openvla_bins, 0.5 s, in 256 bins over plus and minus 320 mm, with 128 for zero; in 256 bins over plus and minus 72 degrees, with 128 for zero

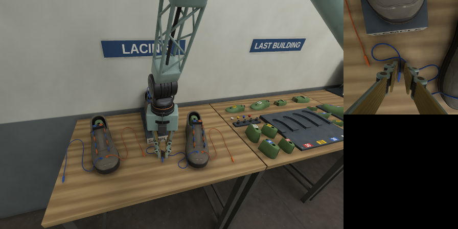R -42 177 730, -3 82 57, 100 1 4, 19. Camera 585, 3 -82 -56

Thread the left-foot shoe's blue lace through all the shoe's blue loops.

128 128 128 128 128 129 0
